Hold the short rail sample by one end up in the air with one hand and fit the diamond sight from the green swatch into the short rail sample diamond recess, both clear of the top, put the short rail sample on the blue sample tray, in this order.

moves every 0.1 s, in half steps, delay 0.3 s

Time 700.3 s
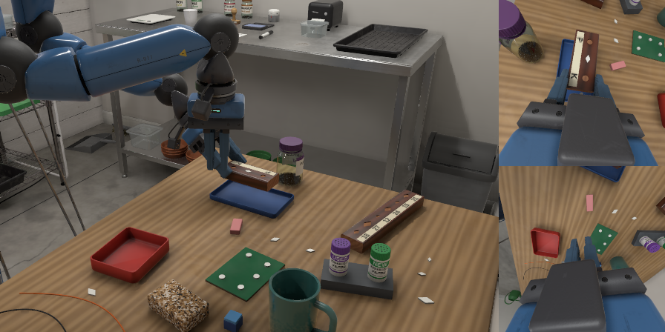C526 R487599450499600502600501499014e412549427 L494624495565567463451500413049e384554526

L498500499500500500500
hold
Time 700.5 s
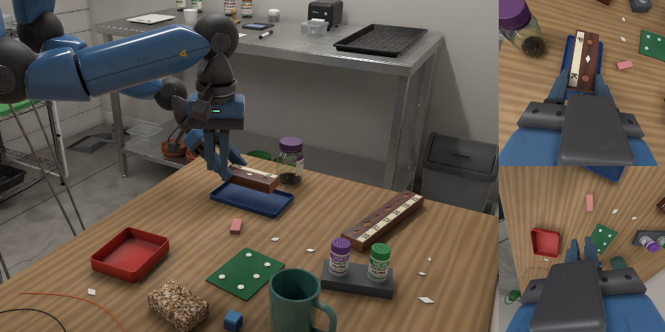C526 R487599449499600502600501499014e412549427 L495626495565567464452500412049e384554526

hold
L500498500
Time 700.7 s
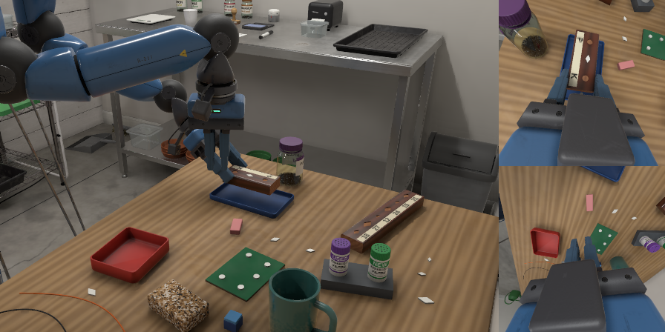C526 R487599450499600502600501499014e412549427 L495627496566566465452500412049e384554526

hold
L500502500
L501508498
L501516496
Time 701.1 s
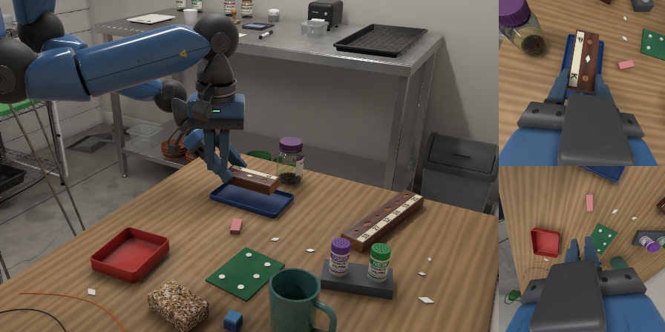C526 R487599449499600502600501499014e412549427 L495627495566567465452500412049e384554526

L501524496
L501526498500502500500
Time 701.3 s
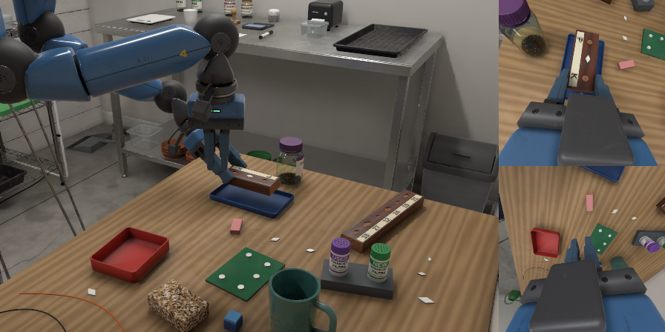C526 R487599450499600502600501499014e412549427 L495627495566567465452500412049e385554526

L503524499
L502520501
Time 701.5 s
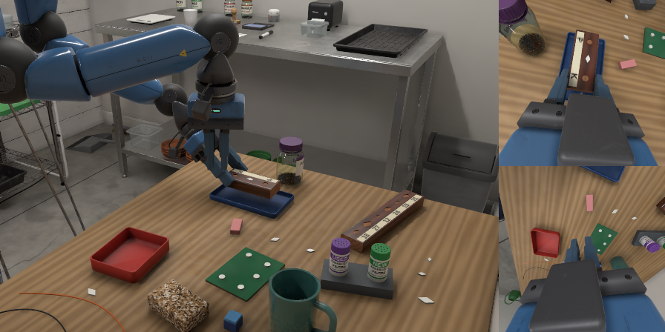C526 R487599450499600502600501499014e412549427 L495630495566567465452500412049e386554526

L499514502
L498506499
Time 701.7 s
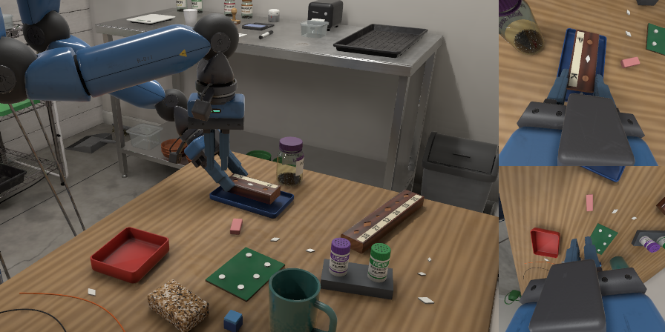C526 R487599450499600502600501499014e412549427 L495633495565566464452500412049e389554526

L498502499
L498502499
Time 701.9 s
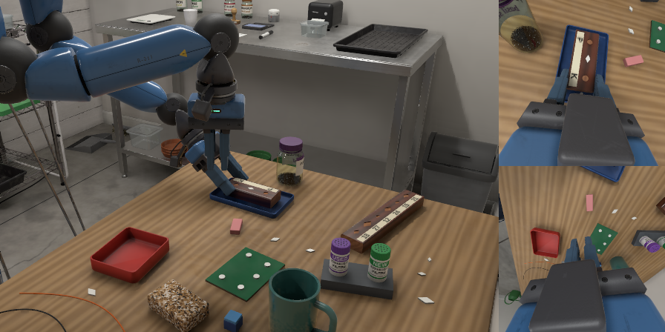C526 R488599450499600502600501499014e412549427 L495635495565567464452500412049e390554526

L500502500
hold
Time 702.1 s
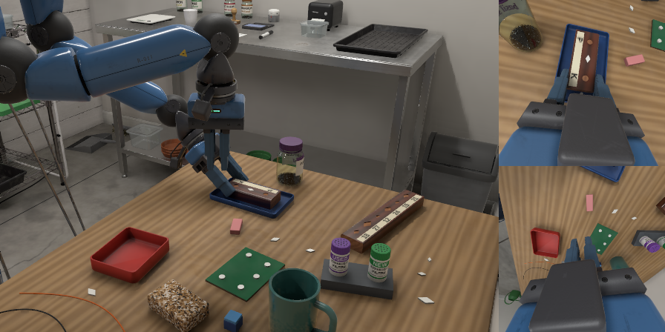C526 R487599450499600502600501499014e412549427 L495635495566566464452500412049e390554526

hold
L500502500501500503510
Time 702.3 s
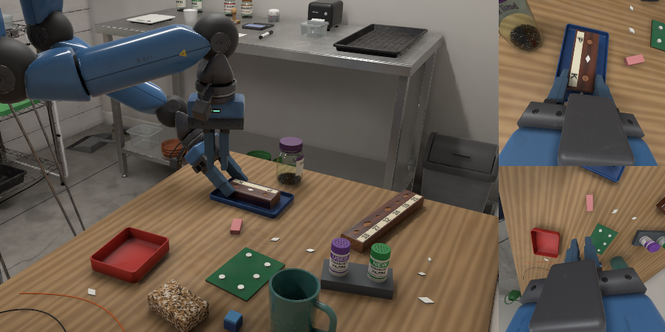C526 R487599450499600502600501499014e412549427 L495635495566566464452500412049e390554526

hold
hold
hold
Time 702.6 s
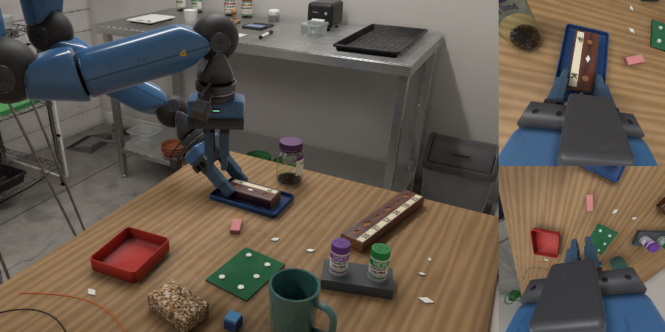C526 R487599450499600502600501499014e412549427 L495635495566566464452500412049e390554526

L502500501500500500500
hold
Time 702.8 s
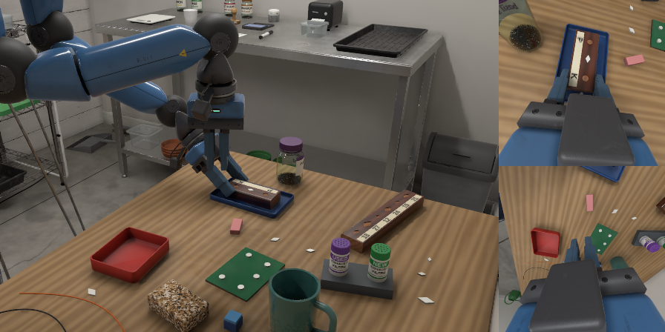C526 R487599450499600502600501499014e412549427 L495635495566566464452500412058e390554526

hold
L498498499
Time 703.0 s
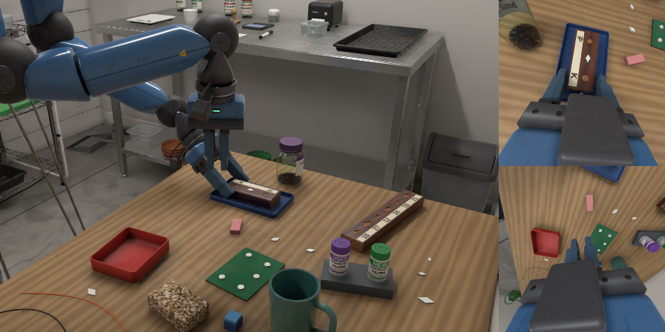C526 R487599450499600502600501499014e412549427 L495636495565567464452500412059e390554526

hold
hold
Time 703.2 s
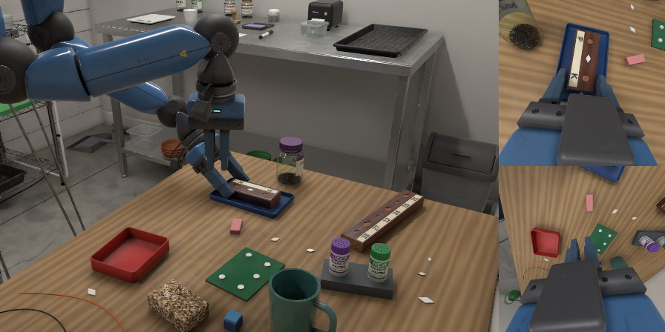C526 R487599450499600502600501499014e412549427 L496636495565567464452500412059e390554526

L499494502
L499486502
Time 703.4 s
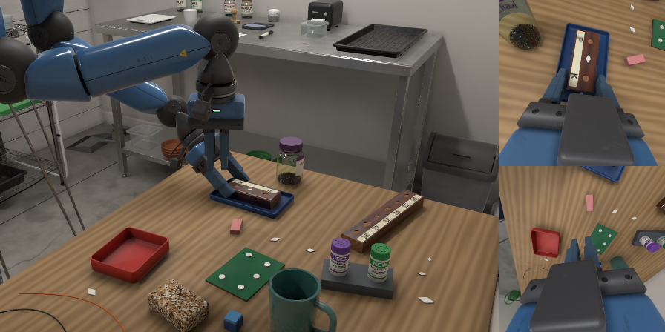C526 R487599450499600502600501499014e412549427 L495635495565567464452500412059e390554526

L494472504
L485456507
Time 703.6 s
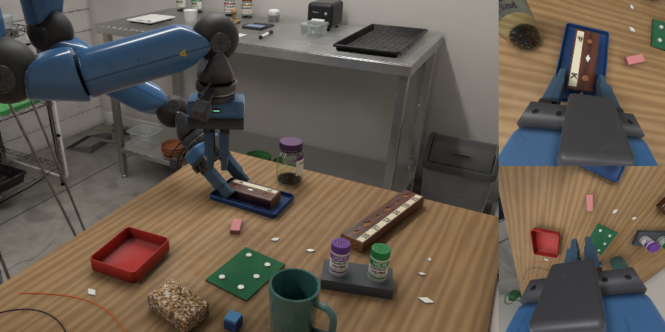C526 R487599450499600502600501499014e412549427 L495635495565567464452500412059e389554526

L474440512
L468428518
